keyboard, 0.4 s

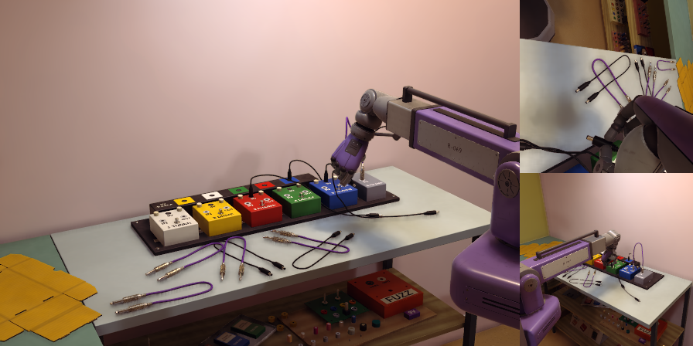R 225 668 1776, -10 85 52, -54 39 -74, 0, tips 17 37 105, 19 56 103, 7 33 70, -8 28 65, -17 31 57. Base. Camera 797, -1 34 94, 100 2 0

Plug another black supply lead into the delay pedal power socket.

> a45 f3 w22 i5 e7 j10
